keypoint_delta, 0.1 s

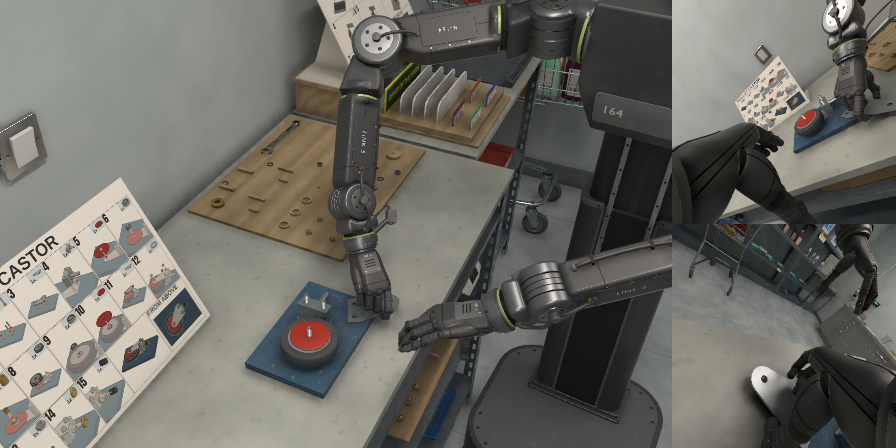R 74 925 953, 0 100 0, 35 0 -94, 34, tips 13 7 95, 13 70 93, 5 37 63, -8 34 56, -18 33 50. L 152 822 761, -29 96 3, 95 29 -11, 81, tips 13 10 103, 18 -89 104, 3 -90 105, -11 -90 102, -24 -88 86. Base. Camera 938, 0 61 79, 100 0 0

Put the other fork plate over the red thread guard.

R500502500501500495498500504t500501500i500498500m500500499r500500499l500500499 L500500500 B500500500
